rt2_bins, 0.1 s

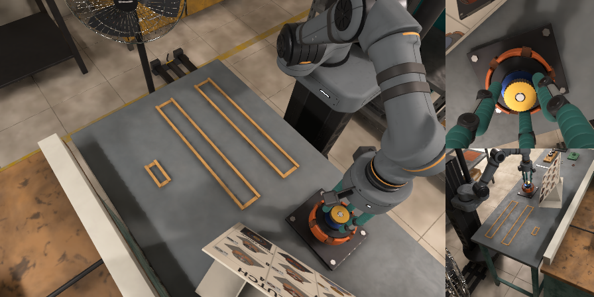R 420 379 105, 0 0 -100, 39 -92 0, 48. Base. Camera 787 378 752, -34 -39 -85, -78 62 3

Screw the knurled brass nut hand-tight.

0 128 128 128 128 128 128 193 128 128 128
